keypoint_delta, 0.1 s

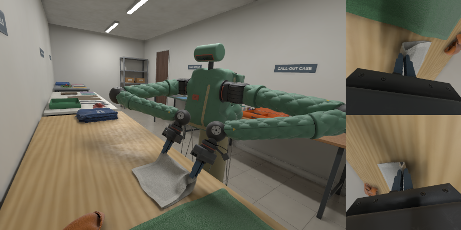R -23 399 799, -43 86 -28, 72 51 47, 4. L 109 400 597, -43 86 -27, -72 -51 -48, 5. Base. Camera 1264, 1 24 97, 100 -6 0

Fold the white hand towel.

R503504502503501502497497498 L503503502504503502497498498 B500500500
